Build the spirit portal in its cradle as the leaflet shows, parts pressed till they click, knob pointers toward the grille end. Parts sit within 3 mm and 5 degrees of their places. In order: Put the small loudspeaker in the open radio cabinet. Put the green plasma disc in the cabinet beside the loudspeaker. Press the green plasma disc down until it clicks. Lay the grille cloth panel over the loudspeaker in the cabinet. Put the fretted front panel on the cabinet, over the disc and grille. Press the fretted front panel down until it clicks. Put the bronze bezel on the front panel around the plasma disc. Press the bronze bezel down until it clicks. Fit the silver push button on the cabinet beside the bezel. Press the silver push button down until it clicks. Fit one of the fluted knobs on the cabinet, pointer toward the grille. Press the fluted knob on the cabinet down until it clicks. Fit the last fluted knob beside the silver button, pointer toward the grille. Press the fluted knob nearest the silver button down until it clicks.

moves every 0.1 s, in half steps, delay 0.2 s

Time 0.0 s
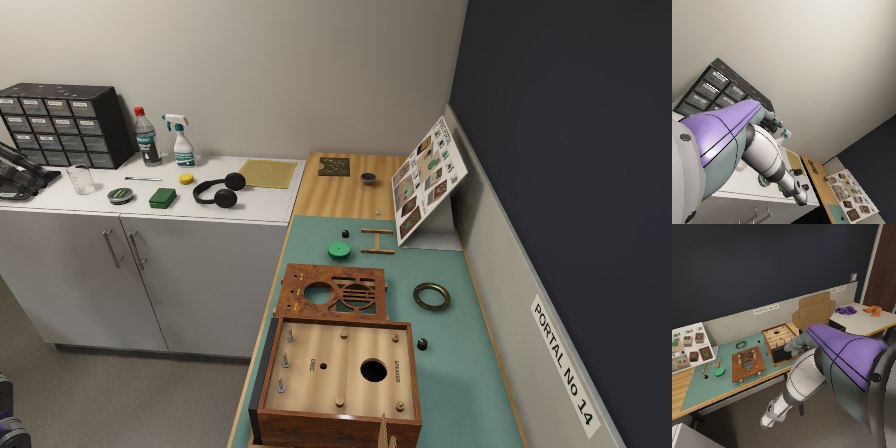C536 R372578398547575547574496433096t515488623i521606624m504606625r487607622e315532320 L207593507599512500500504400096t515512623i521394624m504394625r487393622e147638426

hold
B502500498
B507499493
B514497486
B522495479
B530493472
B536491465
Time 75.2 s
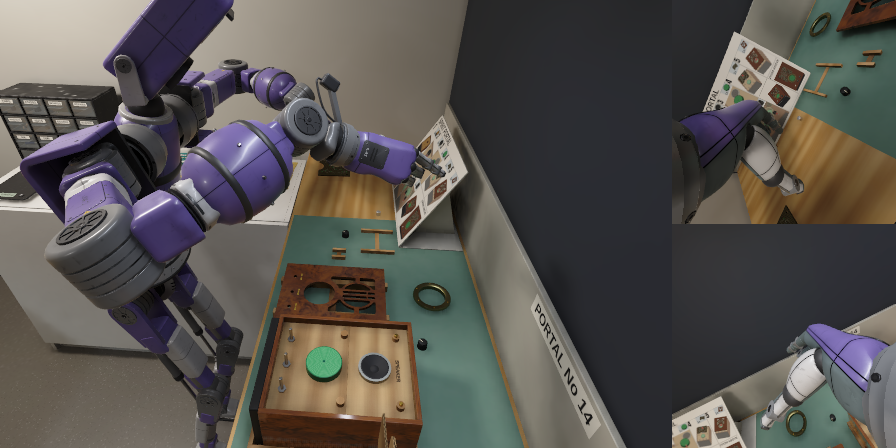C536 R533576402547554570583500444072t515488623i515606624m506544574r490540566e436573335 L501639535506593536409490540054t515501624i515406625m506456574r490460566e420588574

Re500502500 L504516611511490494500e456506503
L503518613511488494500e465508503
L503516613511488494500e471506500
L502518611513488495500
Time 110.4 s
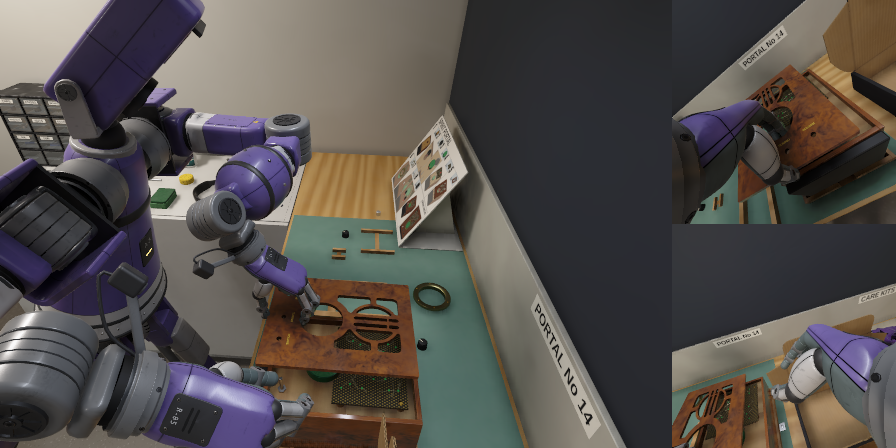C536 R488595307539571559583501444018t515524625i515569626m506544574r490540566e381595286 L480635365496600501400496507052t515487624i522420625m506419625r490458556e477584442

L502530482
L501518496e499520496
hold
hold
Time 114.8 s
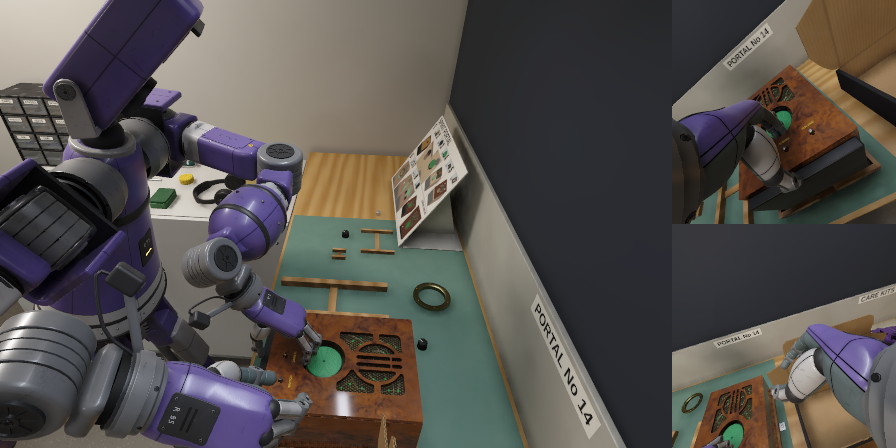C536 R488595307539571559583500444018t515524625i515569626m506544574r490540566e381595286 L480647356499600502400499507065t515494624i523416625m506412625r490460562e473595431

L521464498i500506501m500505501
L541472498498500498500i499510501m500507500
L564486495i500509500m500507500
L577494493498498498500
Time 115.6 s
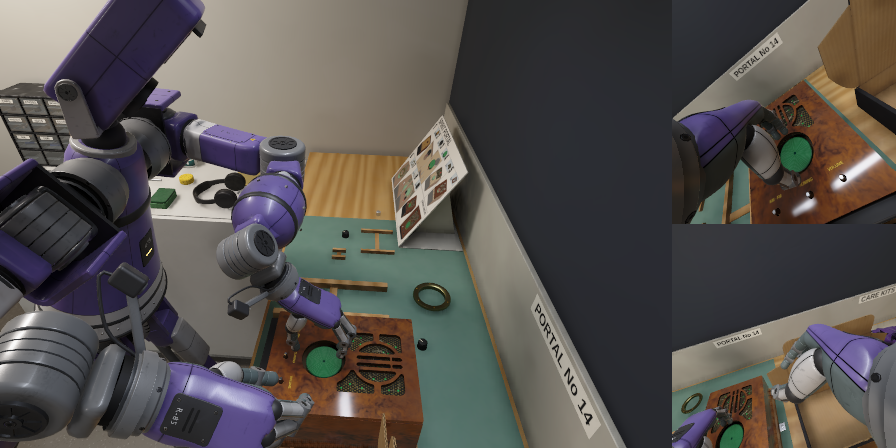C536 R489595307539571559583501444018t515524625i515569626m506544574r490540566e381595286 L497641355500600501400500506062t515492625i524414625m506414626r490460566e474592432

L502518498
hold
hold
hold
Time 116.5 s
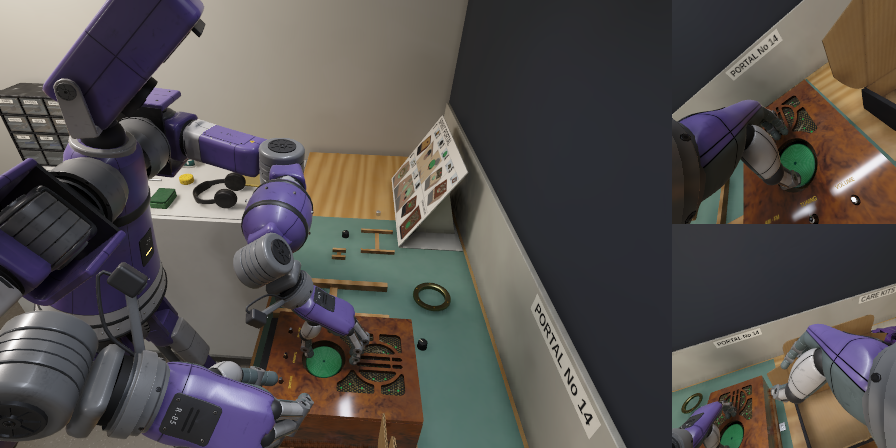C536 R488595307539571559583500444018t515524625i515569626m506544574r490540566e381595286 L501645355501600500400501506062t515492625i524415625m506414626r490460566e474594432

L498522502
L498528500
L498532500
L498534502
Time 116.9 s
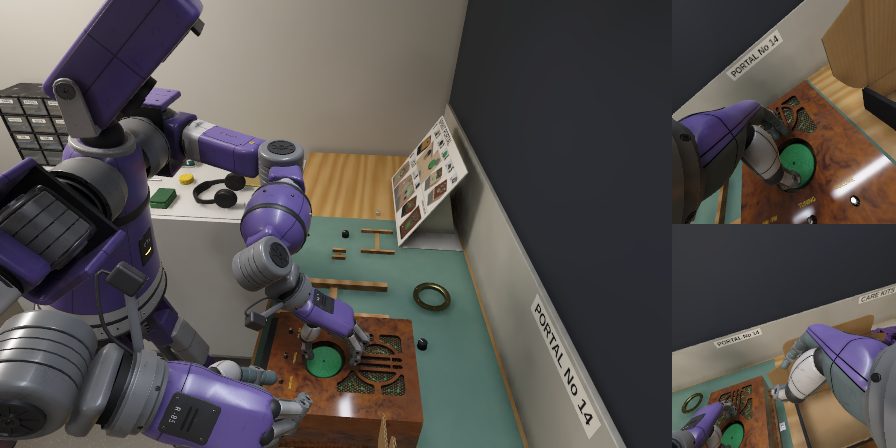C536 R488595307539571559583500444018t515524625i515569626m506544574r490540566e381595286 L501646355503600500400503506062t515492625i524414625m506415625r490460566e474594432

L498536502i500500501
hold
Lm501499502
hold
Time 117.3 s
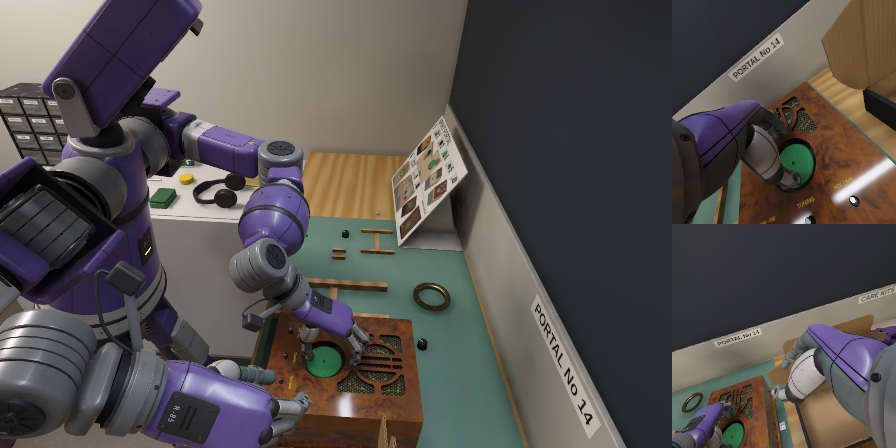C536 R488595307539571559583500444018t515524625i515569626m506544574r490540566e381595286 L501646355506600499400506506061t515492625i524415625m506415624r490460566e474595432

Lm501499503
hold
L503512507502500513500t500506500i500493501m501492503
L509472516498498512500t500512500i500486500m501484502
L529452539490494510500t500516500i499479498m501476501
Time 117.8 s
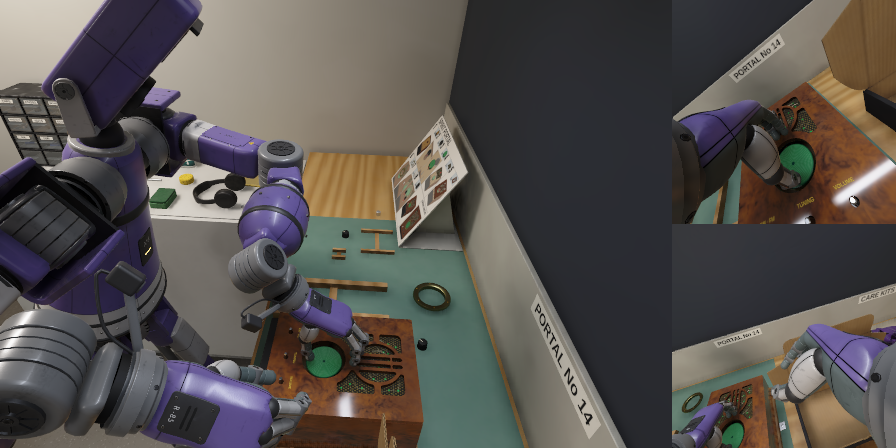C536 R488595307539571559583500444018t515524625i515569626m506544574r490540566e381595286 L501646355506600499400506506062t515492625i524415625m506415625r490460566e474595432

L548456565481492504500t501514499i500486498
L556482587479490502500i500494499m499494499e520500604
L561496592480490500500m499501499e515506609
L564502588482490500500m499503499e506512601
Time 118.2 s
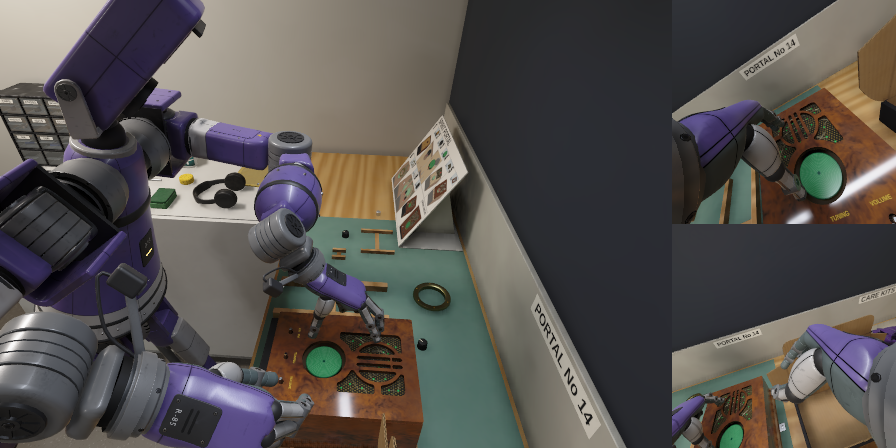C536 R488595307539571559583500444018t515524625i515569626m506544574r490540566e381595286 L508639364503599490400503501096t515509624i523394624m507392626r490460566e477593442

L566506589482490500500t500501500e498518600
L564508588482492498500i500501500e491516594
L561512592482492498500
L561514590484492499500
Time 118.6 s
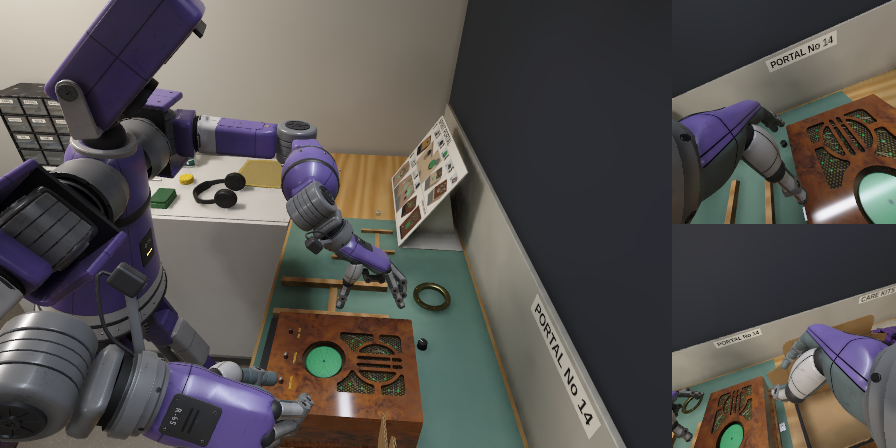C536 R488595307539571559583500444018t515524625i515569626m506544574r490540566e381595286 L521639382504597477400503494096t515511623i524394624m506395625r490460566e479595464

L562516586484492499500
L564520588484490499500
L560522586484490499500e476514560
L562524588482490496500e475512554
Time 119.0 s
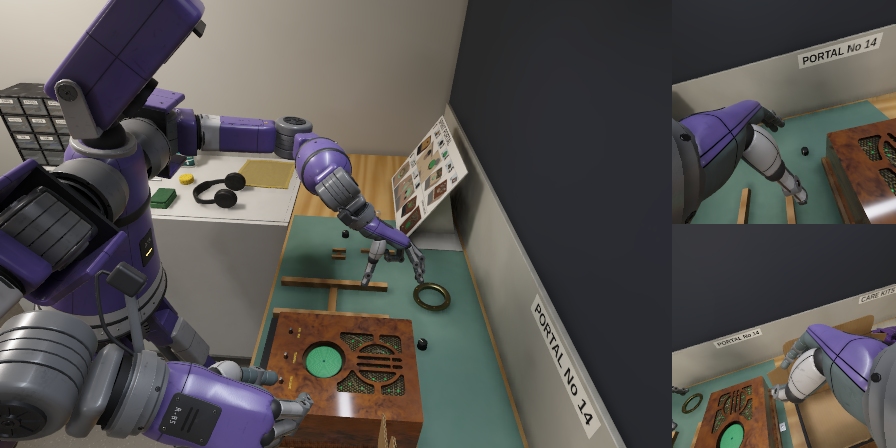C536 R488595307539571559583500444018t515524625i515569626m506544574r490540566e381595286 L534642400507594465401503488096t515511623i524395624m506395625r490460566e475600482

L562528588482492496500
L560534586482492498500
L559540583482490498500
L557550581482490498500
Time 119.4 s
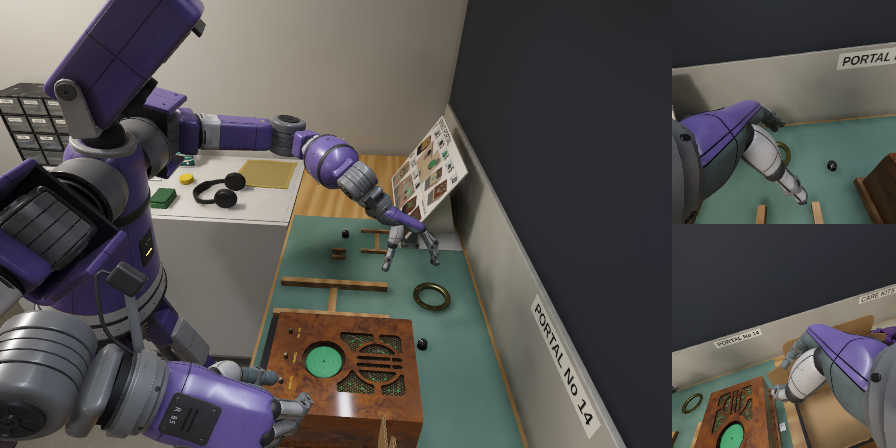C536 R488595307539571559583500444018t515524625i515569626m506544574r490540566e381595286 L547646418511588455402503482096t515511623i524395624m506395625r490460566e470603493

L550560573482490498500
L541564559484492499500
L527560540486492497500e495524495
L514542519
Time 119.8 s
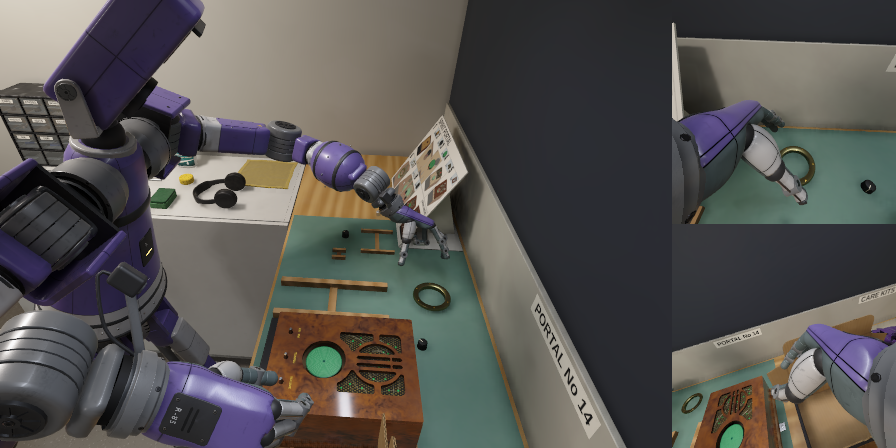C536 R488595307539571559583500444018t515524625i515569626m506544574r490540566e381595286 L559657434515582444403500475096t515511623i524395624m506395625r490460566e466608497

L504522509496498499500
hold
hold
hold
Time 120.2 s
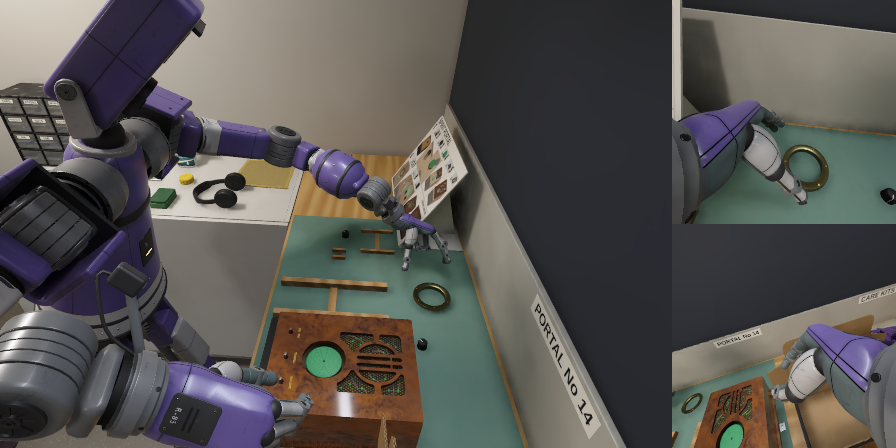C536 R488595307539571559583500444018t515524625i515569626m506544574r490540566e381595286 L561664438517578440404500473096t515511623i524395624m506395625r490460566e465612496

Lm500501500
Li498499500m499515500
Lt500501500i495499500m499546485
Li493500500m499554465
Li494500500m501541454
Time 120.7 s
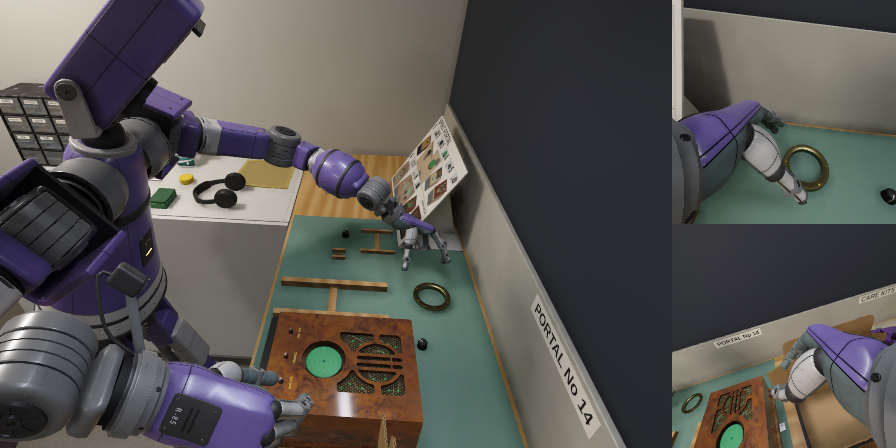C536 R488595307539571559583500444018t515524625i515569626m506544574r490540566e381595286 L561664438517578440404500472096t515511623i522394624m506405625r490460566e465612496

Lm501517465
hold
Lm500501494
hold
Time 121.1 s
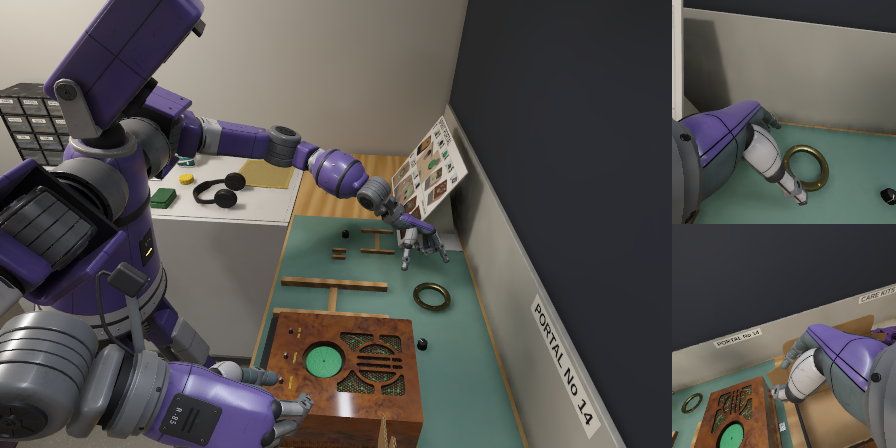C536 R488595307539571559583500444018t515524625i515569626m506544574r490540566e381595286 L561664438517578440404500472072t515512623i516394624m506456576r490460566e465612496

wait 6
L503504496t499496501i499505501
L508524483t500499500i500501500
L511544467
L512552462502498500500
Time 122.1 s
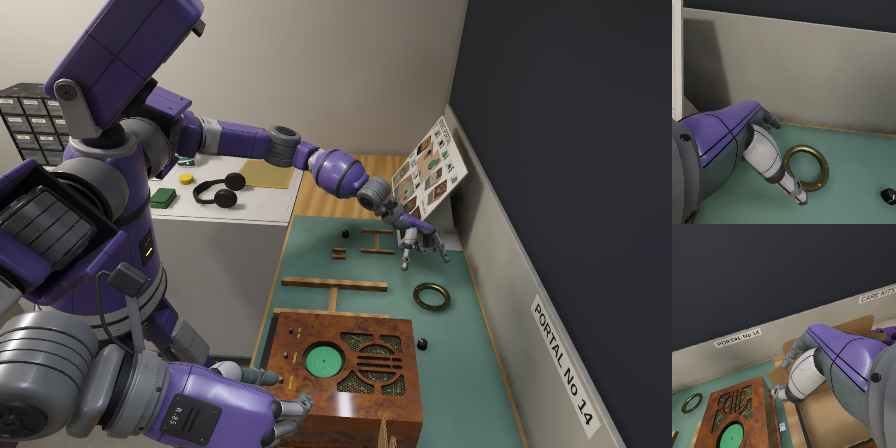C536 R488595307539571559583500444018t515524625i515569626m506544574r490540566e381595286 L562664438517578440404500472070t515511623i515396624m506456574r490460566e465612496

L513548466t500501500i500499500
L510538471
L507532477
L506528481
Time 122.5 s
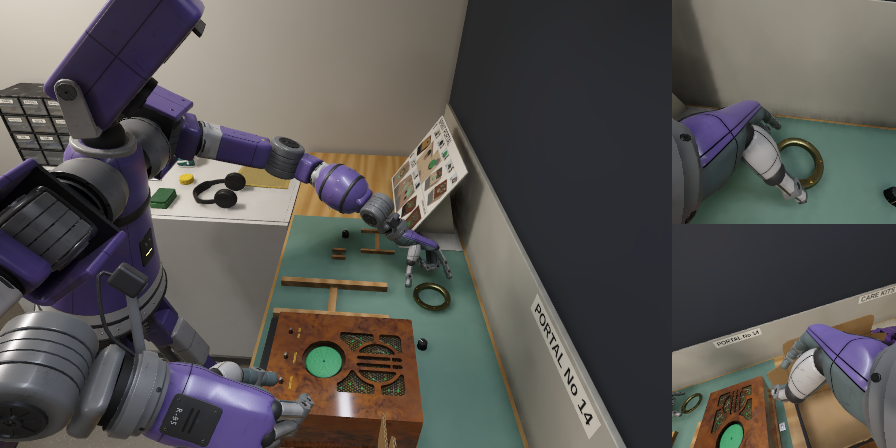C536 R489595307539571559583501444018t515524625i515569626m506544574r490540566e381595286 L564673431517579441404500472070t515511623i515395624m506456574r490460566e468617487

L506524483
L504514489
L503506496
hold
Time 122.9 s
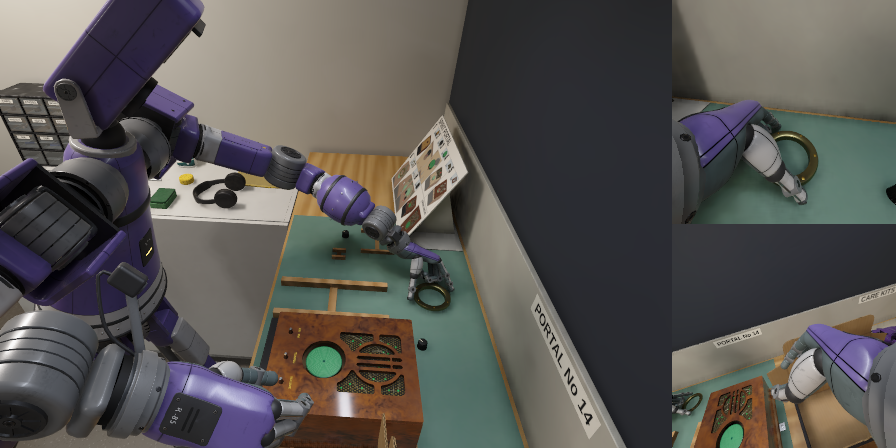C536 R488595307539571559583500444018t515524625i515569626m506544574r490540566e381595286 L565679426517579441404500472070t515511623i515395624m506456574r490460566e469620480

hold
hold
Lt500495501i500510501
hold
Li500508501
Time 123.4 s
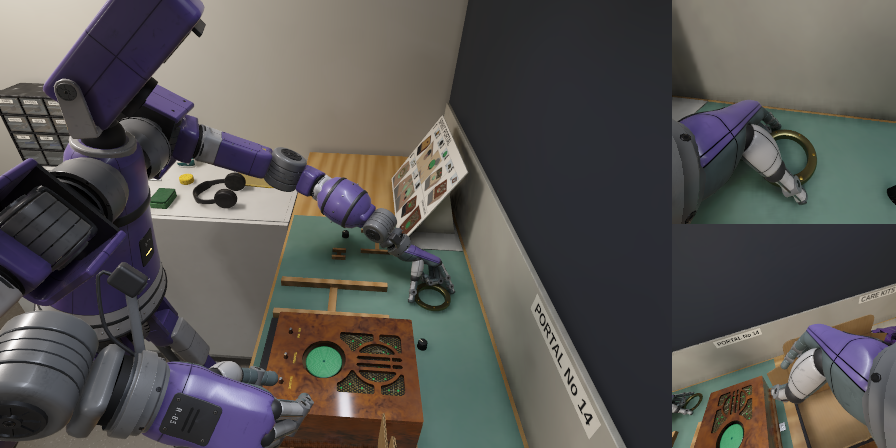C536 R488595307539571559583500444018t515524625i515569626m506544574r490540566e381595286 L566680426517579441404500472070t515511623i515396624m506456574r490460566e469620478

Lt500494501i500505501
Lt500485503i500512502m500500498r500499498
Lt500477503i500520502m500500497r500500497
Lt501476503i501523502m500500497r500500497
Lt500477502i501524501m500500497r500500497
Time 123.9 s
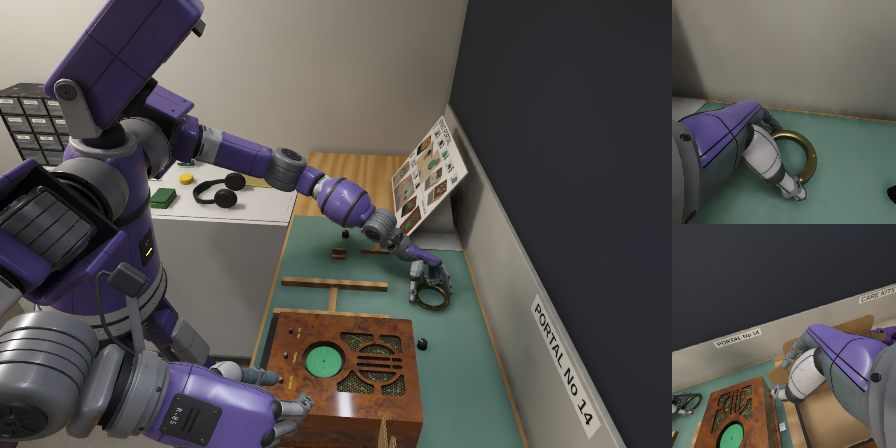C536 R488595307539571559583500444018t515524625i515569626m506544574r490540566e381595286 L566680426517579441404500472063t515508624i515403625m506456574r490460566e469620478

Lm500500497r500500497
Li501524501m501500497r500500497
Lm501500497r500500497
L498484498
L496456497i501523501m500500497r500499497
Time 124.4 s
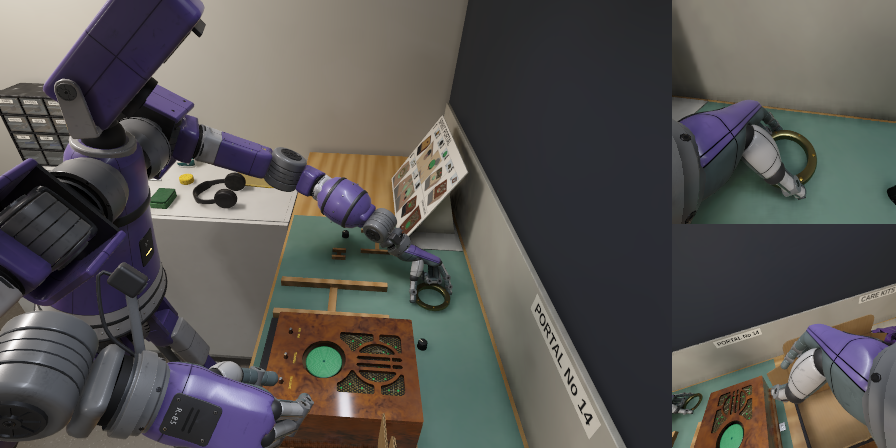C536 R488595307539571559583500444018t515524625i515569626m506544574r490540566e381595286 L566680426517579441404500472062t515507624i515404625m506456569r490460560e469620478

L493426493500502498500e502468539
L486406487m500500497e503458544
L475400474500504500500m500499498r500499499
R500500500 L464398464
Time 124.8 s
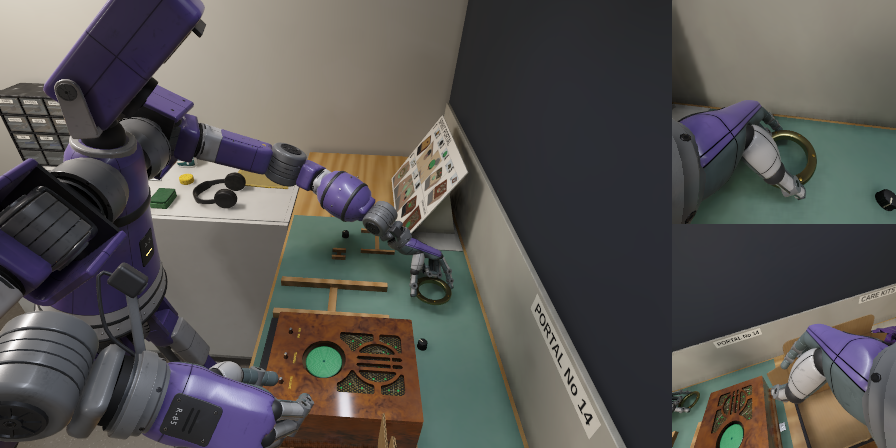C536 R489595307539571559583500444018t515524625i515569626m506544574r490540566e381595286 L565672425518579441404500472062t515507624i515404625m507456565r490459557e469617483

L455408452500506502500
L446418444
L439428437500506502500e505474507
L434440432500506500500e506478499
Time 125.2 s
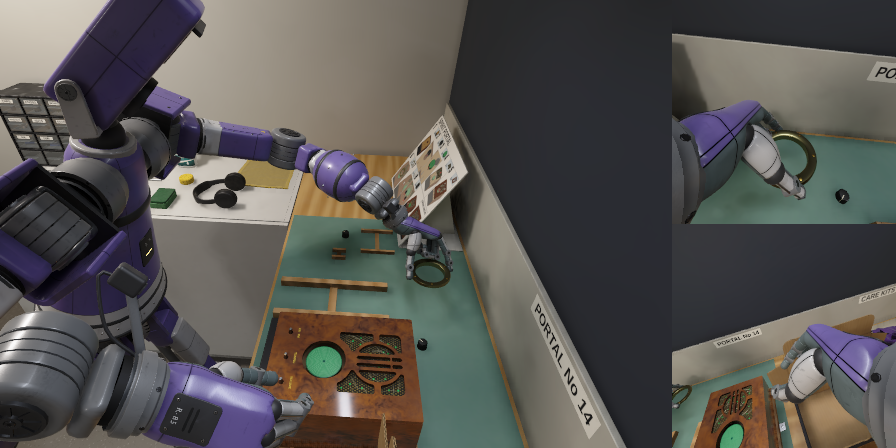C536 R488595307539571559583501444018t515524625i515569626m506544574r490540566e381595286 L558652418516579441403501474062t515507624i515404625m507455563r490458556e469610490

L431450427500506500500e508484489
L428460424500506500500e510492482
L425464419e514494472
L424472421500504502500e515496466
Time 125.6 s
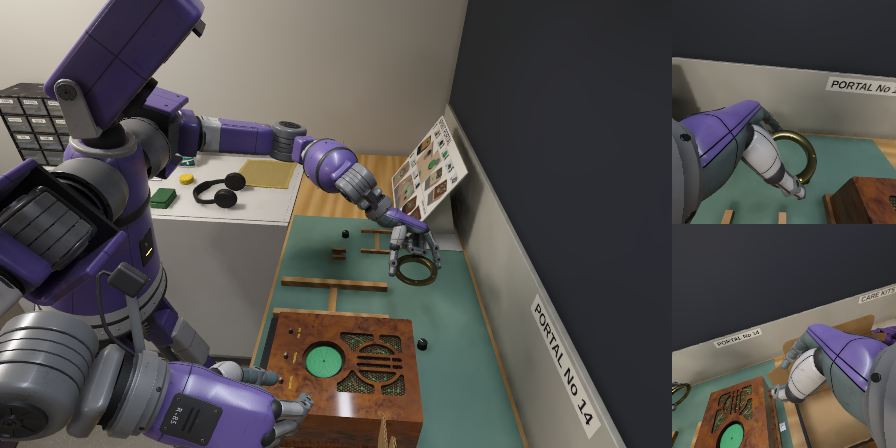C536 R488595307539571559583500444018t515524625i515569626m506544574r490540566e381595286 L545639405514579441403501477062t515507624i515404625m507455563r490458556e470606490

L425478419500506502500e514498460
L424484421500506500500e513502454
L423490419500506500500e513504447
L423498419500506500500e512506441
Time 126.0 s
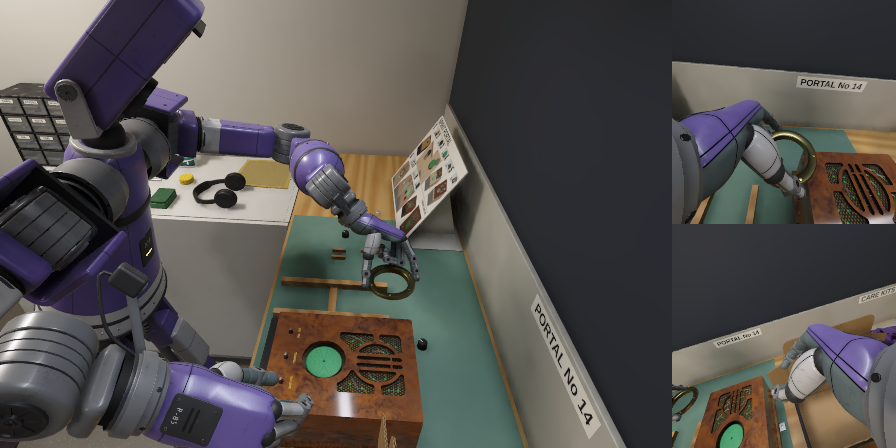C536 R489595307539571559583500444018t515524625i515569626m506544574r490540566e381595286 L529632388512579440402500480062t515507624i515404625m507455563r490458556e473605483

L423504419500506500500e511510435
L422512421500506502500e508514432
L426522424500506502500e502518431
L436534432500506500500e496524438
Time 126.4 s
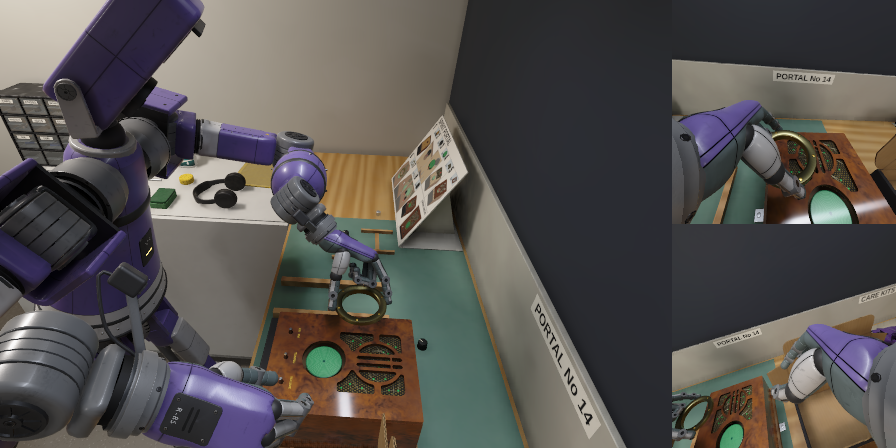C536 R489595307539571559583501444018t515524625i515569626m506544574r490540566e381595286 L513631371510579440401501484062t515507624i515404625m507455563r490458556e476606471

L453546450500506500500e493528456
L473550472e490528478
L490534490t502476502m500500499r500499500
hold
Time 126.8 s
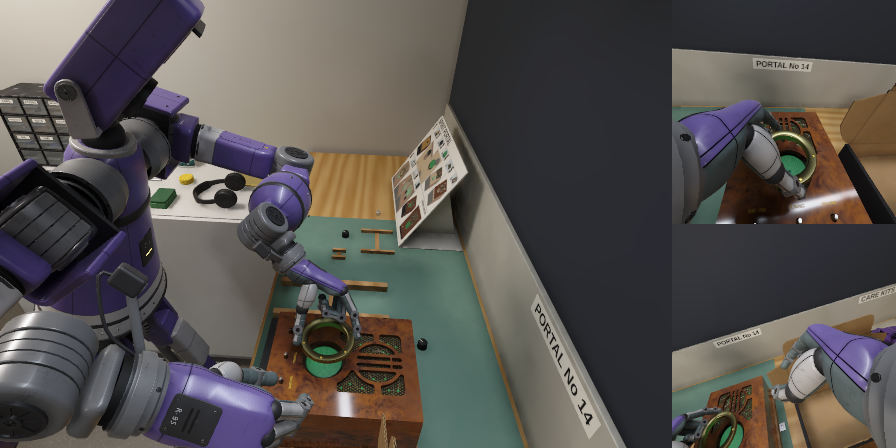C536 R488596307539571559583501444018t515524625i515569626m506544574r490540566e381595286 L499638357507579439401500488062t515507624i515404625m507455563r490458556e476611458

L500504500
hold
hold
hold
